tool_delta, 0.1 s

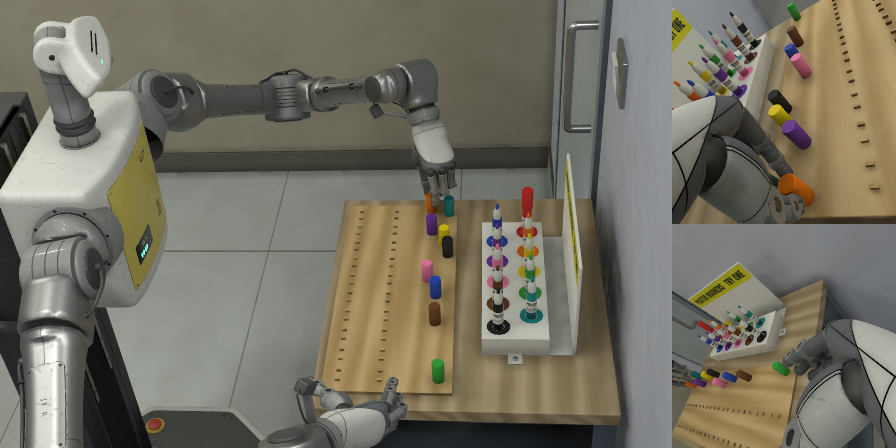R -84 1092 983, -18 32 93, 94 34 6, 104, tips 9 -10 133, 25 112 135, 6 113 135, -11 113 131. L 72 1221 1582, 0 100 0, -32 0 95, 8, tips 16 -32 134, 17 -66 136, 7 -47 78, -10 -43 69. Base. Camera 1269, -6 63 78, 100 10 0

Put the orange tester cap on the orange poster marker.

R500500500t500500500i500500500m500500500r500500500 L498497461500500500496t500497499i500503499m500500501r500500500
